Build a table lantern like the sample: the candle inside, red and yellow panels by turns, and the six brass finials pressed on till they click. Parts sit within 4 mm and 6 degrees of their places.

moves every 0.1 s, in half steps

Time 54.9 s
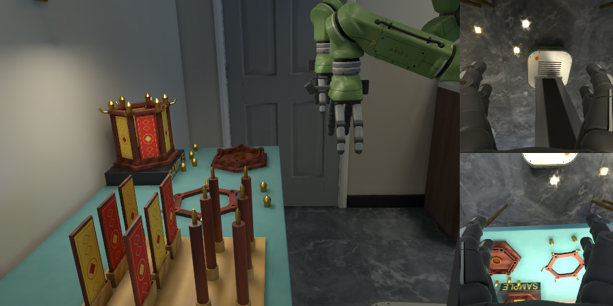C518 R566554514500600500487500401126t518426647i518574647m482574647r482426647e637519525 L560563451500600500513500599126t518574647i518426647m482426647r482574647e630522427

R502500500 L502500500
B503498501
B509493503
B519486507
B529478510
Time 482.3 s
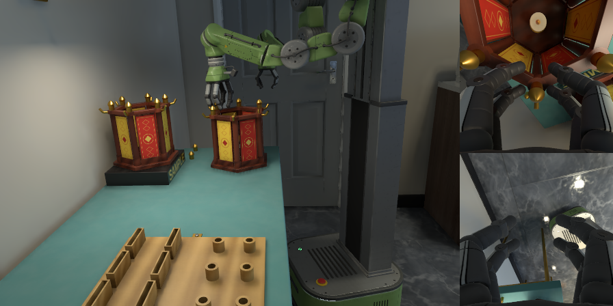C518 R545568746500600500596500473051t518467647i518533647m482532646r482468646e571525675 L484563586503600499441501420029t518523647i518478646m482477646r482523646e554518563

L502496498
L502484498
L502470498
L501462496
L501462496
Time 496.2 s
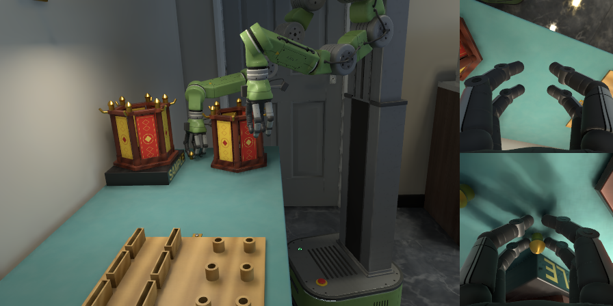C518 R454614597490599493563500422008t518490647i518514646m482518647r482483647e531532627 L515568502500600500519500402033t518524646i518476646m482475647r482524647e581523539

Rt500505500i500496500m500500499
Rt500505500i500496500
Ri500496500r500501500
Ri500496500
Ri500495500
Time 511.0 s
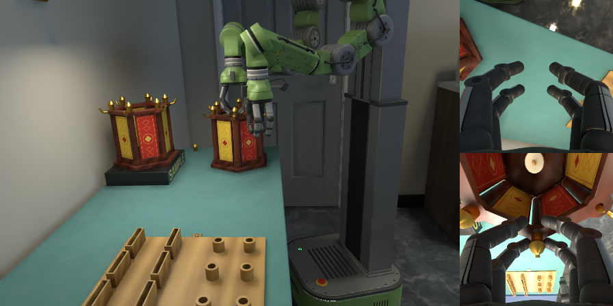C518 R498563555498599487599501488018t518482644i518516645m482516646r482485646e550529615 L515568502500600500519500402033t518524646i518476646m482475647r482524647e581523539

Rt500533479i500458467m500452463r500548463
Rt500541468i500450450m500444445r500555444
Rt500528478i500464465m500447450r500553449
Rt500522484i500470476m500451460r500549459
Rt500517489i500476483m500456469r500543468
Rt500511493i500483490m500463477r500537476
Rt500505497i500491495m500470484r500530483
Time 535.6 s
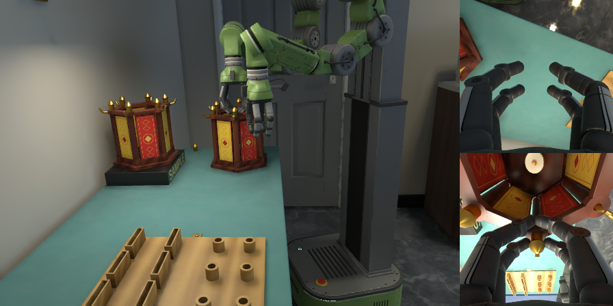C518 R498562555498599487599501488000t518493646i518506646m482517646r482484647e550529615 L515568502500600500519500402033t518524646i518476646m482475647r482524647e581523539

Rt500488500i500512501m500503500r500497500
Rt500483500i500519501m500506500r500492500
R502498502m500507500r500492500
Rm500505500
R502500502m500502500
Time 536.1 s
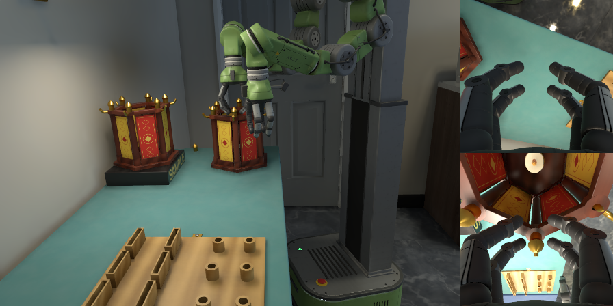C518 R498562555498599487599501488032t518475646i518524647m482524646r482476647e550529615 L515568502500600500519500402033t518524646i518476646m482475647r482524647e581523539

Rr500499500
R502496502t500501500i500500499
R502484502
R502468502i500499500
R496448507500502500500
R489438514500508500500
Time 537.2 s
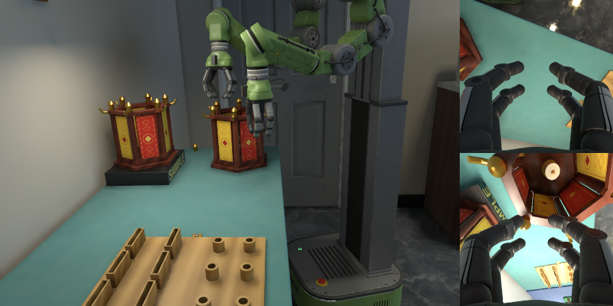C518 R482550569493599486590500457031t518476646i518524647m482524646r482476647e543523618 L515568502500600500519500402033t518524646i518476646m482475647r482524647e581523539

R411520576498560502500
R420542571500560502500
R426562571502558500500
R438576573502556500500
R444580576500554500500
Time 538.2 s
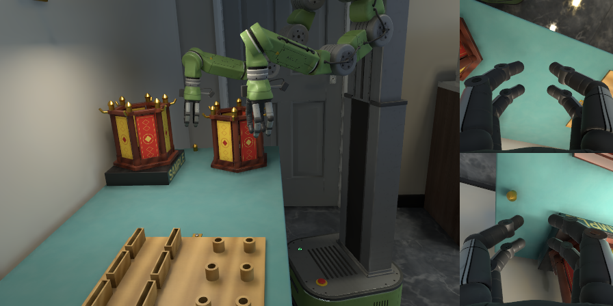C518 R451584609485599498515500401031t518476646i518524647m482524646r482476647e534533632 L515568502500600500519500402033t518524646i518476646m482475647r482524647e581523539

R484580578501546504500
R490572557499534504500
R497564534500520502500
R499540514
R501516504
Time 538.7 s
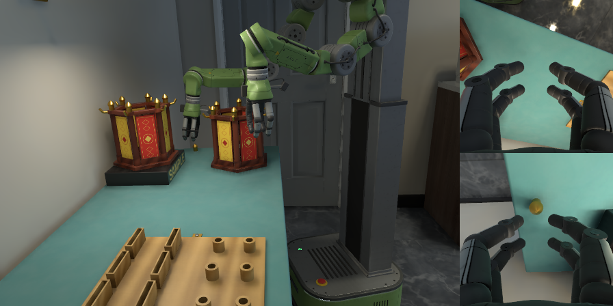C518 R448601622484599502489500401031t518476646i518524647m482524646r482476647e534535636 L515568502500600500519500402033t518524646i518476646m482475647r482524647e581523539

hold
R504500499
hold
hold
hold
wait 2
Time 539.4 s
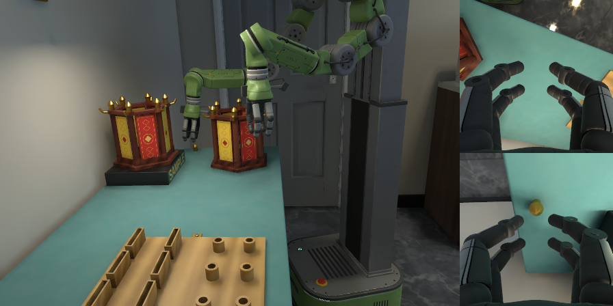C518 R448602622483599502489500401031t518476646i518524647m482524646r482476647e534536636 L515568502500600500519500402033t518524646i518476646m482475647r482524647e581523539

R502498498
hold
hold
hold
R502510502
R502522502500500502500
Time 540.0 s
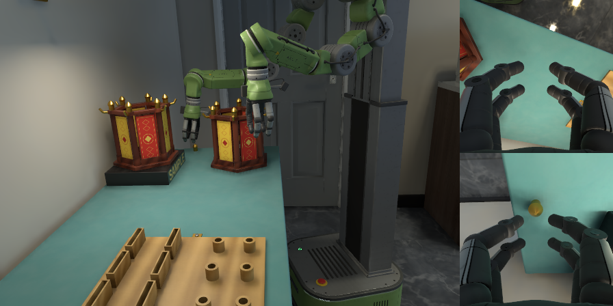C518 R448603622483599502489500401031t518476646i518524647m482524646r482476647e534536636 L515568502500600500519500402033t518524646i518476646m482475647r482524647e581523539

R502538500
R502546500
R502542500
R502528502
R502514502
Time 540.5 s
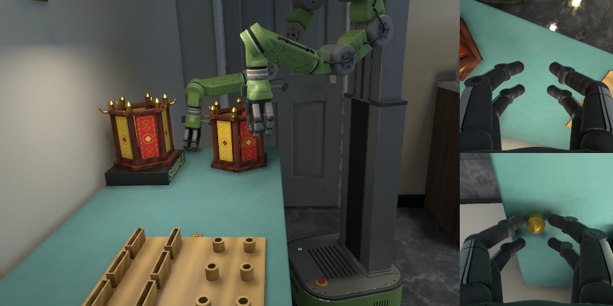C518 R448613622483598502489500401031t518476646i518524647m482524646r482476647e533535636 L515568502500600500519500402033t518524646i518476646m482475647r482524647e581523539

hold
hold
Rt500502500i500497500m500497500r500503500
Rt500504500i500495500m500495500r500505500
Ri500495500r500505500
Rt500504500i500495500m500495500r500505500
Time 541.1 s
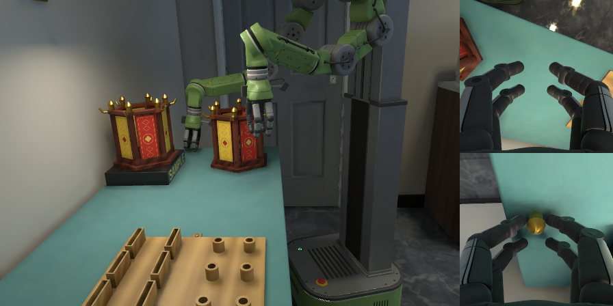C518 R448613622482598502489500401023t518480646i518519647m482520646r482480647e533535636 L515568502500600500519500402033t518524646i518476646m482475647r482524647e581523539

Rt500504500i500495500m500495500r500505500
Ri500495500m500495500r500505500
Rt500504500i500495500m500495500r500505500
Rt500504501i500495500m500495500r500505500
Rt500499500i500499500m500495500r500505500
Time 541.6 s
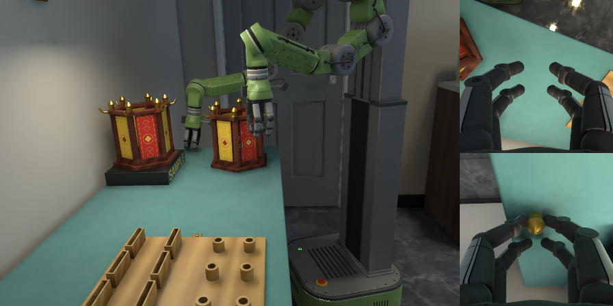C518 R448613622482598502489500401015t518484647i518515647m482513647r482487647e533535636 L515568502500600500519500402033t518524646i518476646m482475647r482524647e581523539

Rm500495500r500505500
Ri500500499m500495500r500505500
Rm500495500r500505500
Rm500495500r500505500
Rt500502500i500496499m500497499r500503499
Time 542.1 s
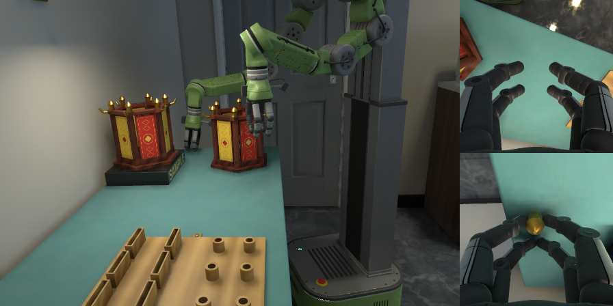C518 R448613622482598502489500401017t518482646i518515646m482507647r482493647e533535636 L515568502500600500519500402033t518524646i518476646m482475647r482524647e581523539

Rt500507498i500489497m500492496r500509496
Rm500492495r500509495
R502496500m500492496
R502480500t500507498i500491497m500492496r500509496
R502462500i500490496m500491496
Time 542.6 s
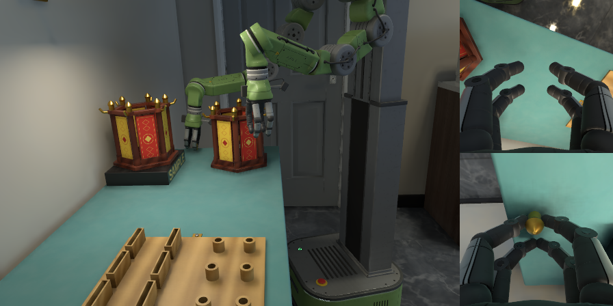C518 R448611622482598502489500401013t518484646i518513646m482506646r482494646e533535636 L515568502500600500519500402033t518524646i518476646m482475647r482524647e581523539

R500452500r500509496
R502456500t500507497
R502470500t500508497i500489496m500490496r500510496
hold
Rr500510495
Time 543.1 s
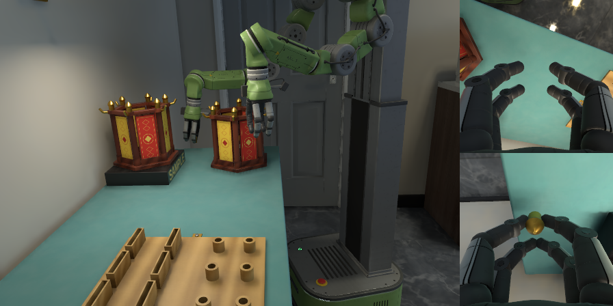C518 R448604622482598502489500401013t518484646i518513646m482506646r482494646e535536636 L515568502500600500519500402033t518524646i518476646m482475647r482524647e581523539

Ri500488495m500489495r500511495
R502496500t500508497
R502484500t500509497i500487495
R505466497500502500500m500488495
R516438483500506498500m500488494r500512494
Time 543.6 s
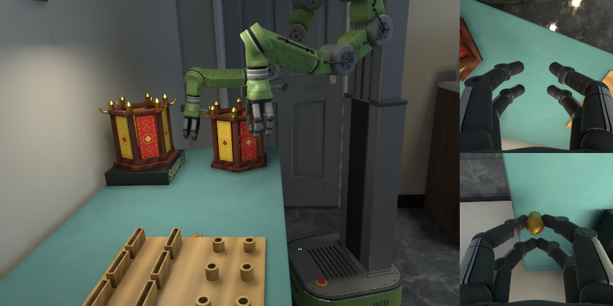C518 R448599621483598502488500401013t518484646i518513646m482506646r482494646e535536636 L515568502500600500519500402033t518524646i518476646m482475647r482524647e581523539

R525412468500510498500t500509496i500486494
R532400455500514498500t500510496i500485494m500486493r500514493
R535394448501516496500t500511495i500484493m500485492r500515492
R535388448499516496500
R534386452499516496500
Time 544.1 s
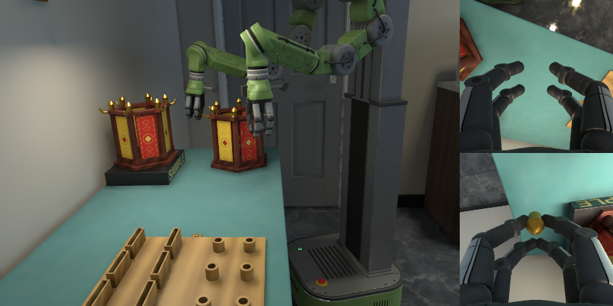C518 R456573609484599504476500403012t518485646i518513646m482505646r482495646e536534631 L515568502500600500519500402033t518524646i518476646m482475647r482524647e581523539

R540388453500516498500
R549396449500516498500
R561410439500516498500
R575426432500516498500
R591452427500516498500
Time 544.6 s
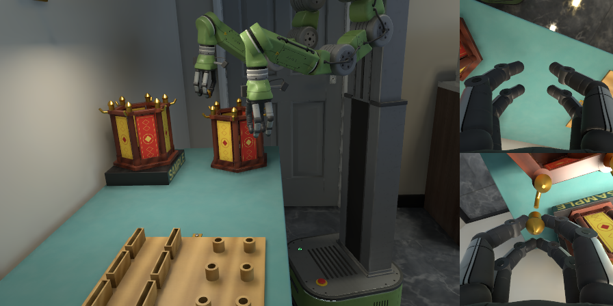C518 R471550594485599506462500407012t518485646i518513646m482505646r482495646e539525624 L515568502500600500519500402033t518524646i518476646m482475647r482524647e581523539

R600476429500516500500
R604498429500516500500
R606510430500518498500
R606512430500518498500
R604506431502518500500
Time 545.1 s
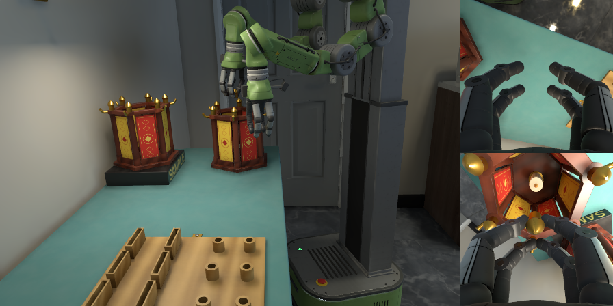C518 R498550575486599509449500414012t518485646i518513646m482505646r482495646e555520621 L515568502500600500519500402033t518524646i518476646m482475647r482524647e581523539

R599502435502516500500
R592502437500514500500
R568516455500510500500
R542528474500506500500
R518526489
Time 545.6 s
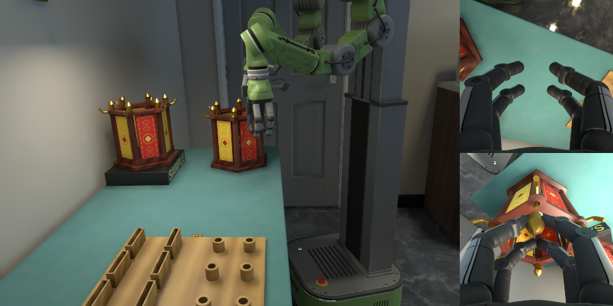C518 R515554563486598512441501420012t518485646i518513646m482505646r482495646e563519617 L515568502500600500519500402033t518524646i518476646m482475647r482524647e581523539

R504512499498502500500
hold
hold
hold
hold
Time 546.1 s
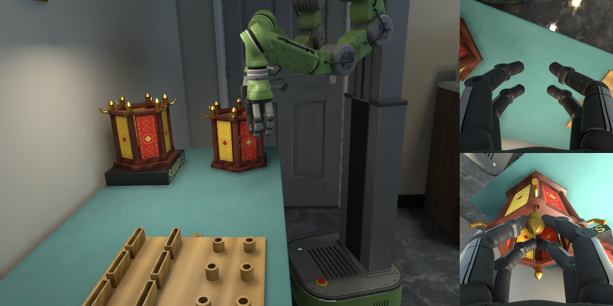C518 R515555563486598511440500420012t518485646i518513646m482505646r482495646e563521617 L515568502500600500519500402033t518524646i518476646m482475647r482524647e581523539

hold
R502500502
hold
hold
R501498504
hold
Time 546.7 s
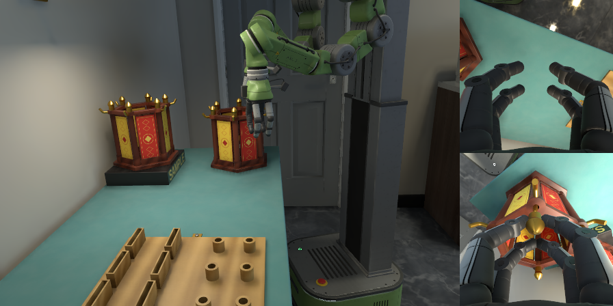C518 R515555563486598511440500420012t518485646i518513646m482505646r482495646e563521617 L515568502500600500519500402033t518524646i518476646m482475647r482524647e581523539

hold
R502504500
R502510500
R502514500
R504514501e502506500
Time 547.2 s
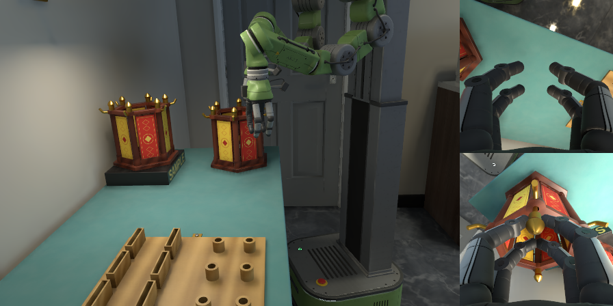C518 R515557563486598511440500420012t518485646i518513646m482505646r482495646e563522617 L515568502500600500519500402033t518524646i518476646m482475647r482524647e581523539

R504514501e504504503
R504514503e504504503
R502518502e499508504
R502516502t500510496i500483492e501506504
R502510502e502504502
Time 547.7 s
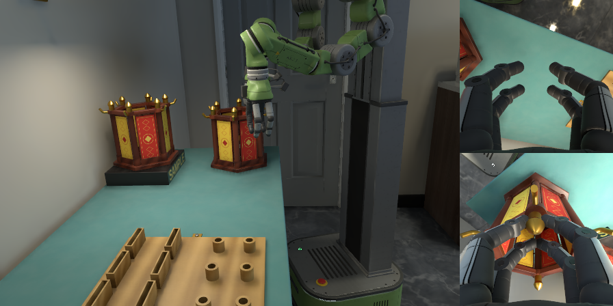C518 R515562563486598511440500420012t518485646i518513646m482505646r482495646e563524618 L515568502500600500519500402033t518524646i518476646m482475647r482524647e581523539

hold
R502500502
hold
Rt500508497i500488495m500489495r500511495
Rt500503499i500496498m500496498r500504498
Rt500499500i500501500m500501500r500499500
Rt500499500i500501500m500501500r500499500
Rt500498500i500501500m500502500r500498500
Rt500498500i500502500m500502500r500498500
Rt500494500i500506500m500507500r500493500
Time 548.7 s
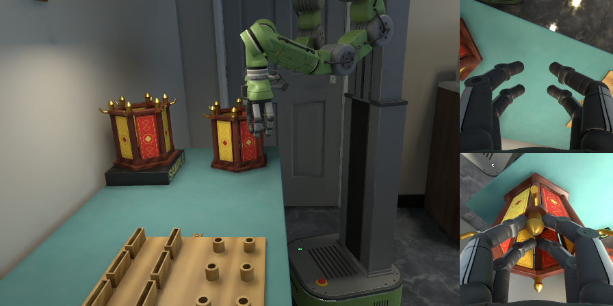C518 R515562563486598511440500420017t518481646i518515646m482508646r482492646e564524618 L515568502500600500519500402033t518524646i518476646m482475647r482524647e581523539

Rt500492500i500508500m500514500r500486500
Rt500495500r500487500
Rt500499500m500510500
R502496502t500502500
R504482503r500498500
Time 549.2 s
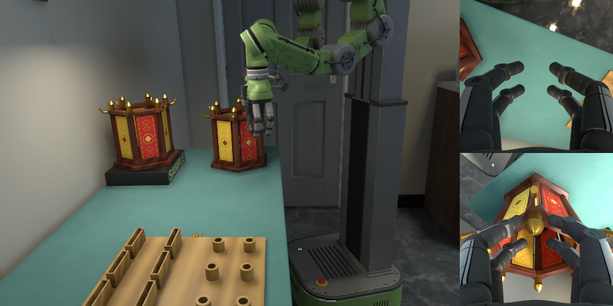C518 R515562563486598511440500420031t518476646i518522646m482522646r482478646e564524618 L515568502500600500519500402033t518524646i518476646m482475647r482524647e581523539

R504468503
R504460503
R503462505
R503476505
R502490502
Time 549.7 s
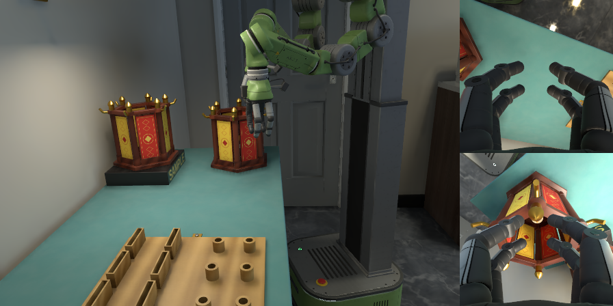C518 R516554563486598511440500420030t518477646i518523646m482523646r482477646e563518618 L515568502500600500519500402033t518524646i518476646m482475647r482524647e581523539

hold
Rt500502500i500498500m500498500r500502500
Rt500504500i500496500m500496500r500504500
Rt500504500
Rt500504500i500496500m500496500r500504500
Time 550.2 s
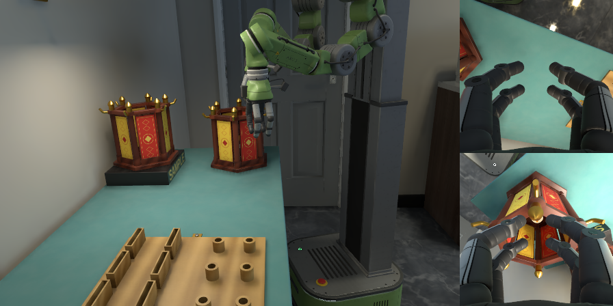C518 R516554563486598511440500420024t518480646i518520646m482520646r482480646e563518617 L515568502500600500519500402033t518524646i518476646m482475647r482524647e581523539

Rt500504500i500496500m500496500r500504500
Rt500504500i500496500r500504500
Rt500504500i500496500m500496500r500504500
Rt500504500i500496500m500496500r500504500
Rt500504500i500496500r500504500
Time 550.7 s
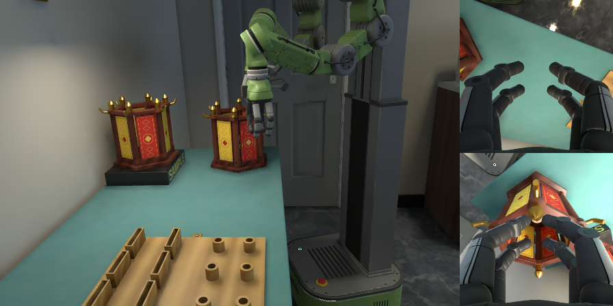C518 R516554563486598511440500420013t518486646i518515646m482515646r482485646e563518617 L515568502500600500519500402033t518524646i518476646m482475647r482524647e581523539

Rt500504500i500496500m500496500r500504500
Rt500504500i500496500m500496500r500504500
Rt500504500i500496500r500504500
Rt500504500i500496500m500496500r500504500
Rt500504500i500496500m500496500r500504500
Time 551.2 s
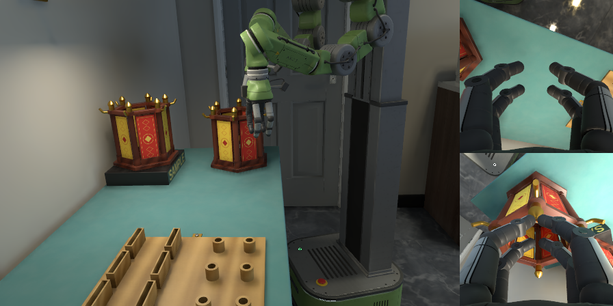C518 R516554563486598511440500420001t518492646i518509646m482510646r482491646e563518617 L515568502500600500519500402033t518524646i518476646m482475647r482524647e581523539

R502500502t500504500i500496500r500505500
R501506504i500496500m500496500
R501514504t500504498i500493497m500494498r500506497
R501520504t500511495i500484492m500485493r500515492
R501528504t500506497i500491496m500492496r500509496
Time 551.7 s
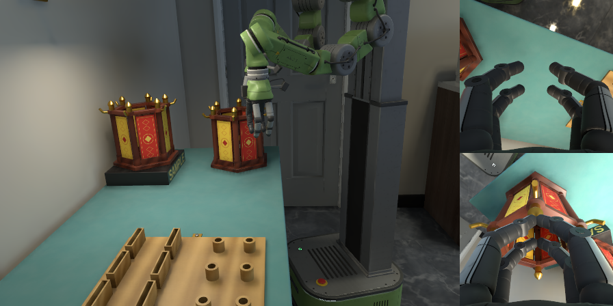C518 R516555563486598510440499420000t518494646i518507646m482507646r482495646e563519618 L515568502500600500519500402033t518524646i518476646m482475647r482524647e581523539

R501534506
R498538508
R498538508
R500536508
R501526506
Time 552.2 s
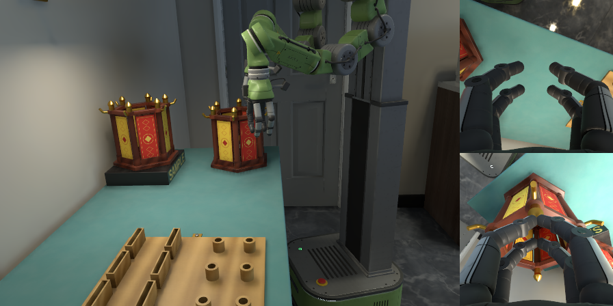C518 R515555562486599508440498420000t518495645i518508646m482507646r482495646e563521617 L516568503500600500519500402033t518524646i518476646m482475647r482524647e580523539

R503514507
R503500505
R503490505r500507497
R504490503t500500499i500497498m500498498r500501498
Rt500490500i500509500m500508500r500490500
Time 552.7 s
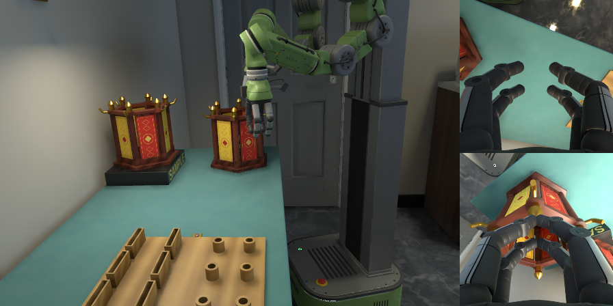C518 R515554563486598511440500420000t518494646i518506646m482507646r482495646e563519617 L515568502500600500519500402033t518524646i518476646m482475647r482524647e580524539

R504496503t500484500i500516500m500515500r500483500
Rt500485501i500516501m500515501r500484501
hold
hold
hold
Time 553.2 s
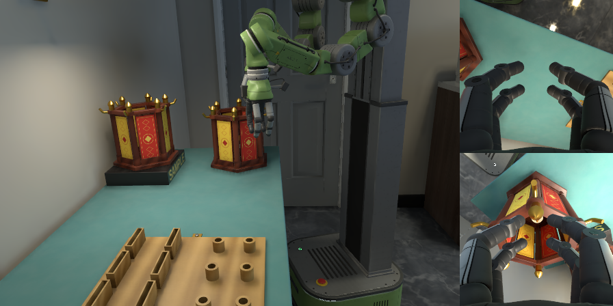C518 R516554563486598511440500420029t518478647i518523647m482522646r482478647e563518617 L515568502500600500519500402033t518524646i518476646m482475647r482524647e580523539

R502500502
R504510503
R504522503
R502534502
R502536502
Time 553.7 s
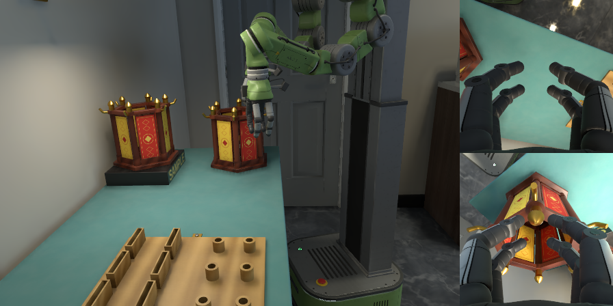C518 R516558563486598511440500420030t518477647i518523647m482523646r482477647e563522618 L515568502500600500519500402033t518524646i518476646m482475647r482524647e581523539

R502526502
R502512502
hold
hold
hold
Rt500506500i500495500m500495500r500505500
